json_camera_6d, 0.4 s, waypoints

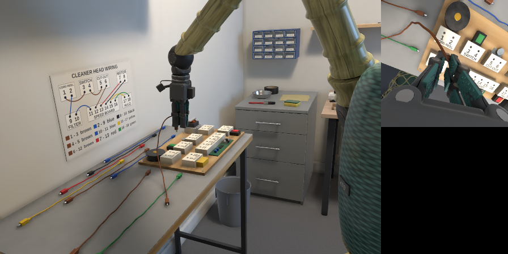R -37 -19 1136, -2 94 34, 30 -32 90, 11. Camera 499, -6 -95 -31
{"arm": {"position": [-0.037, -0.019, 1.136], "rotation": [-0.954, -0.120, 0.274, 0.299, -0.319, 0.900], "gripper": 0.011}}

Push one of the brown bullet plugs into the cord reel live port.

{"arm": {"position": [-0.081, 0.041, 1.155], "rotation": [-0.892, -0.180, 0.415, 0.452, -0.306, 0.838], "gripper": 0.000}}
